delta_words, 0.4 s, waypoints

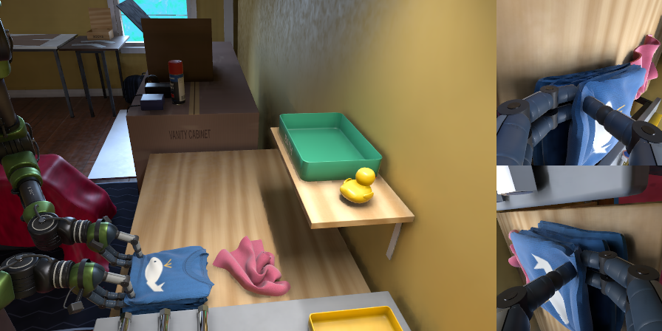R -280 714 548, 70 71 12, -71 71 -6, 2, tips 0 -10 142, 12 9 144, -12 10 145. L -296 714 680, 71 71 6, 70 -71 12, 3, tips 0 11 142, 12 -10 144, -12 -10 144. Base. Camera 776, 1 51 86, 100 -2 0

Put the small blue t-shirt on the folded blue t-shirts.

R left 2 down 3 near 1 tipaway 0 close 2t500523487i500483491m500481491 L left 2 down 3 tipaway 0 close 3t500476486i500518492m500519491 B500500500
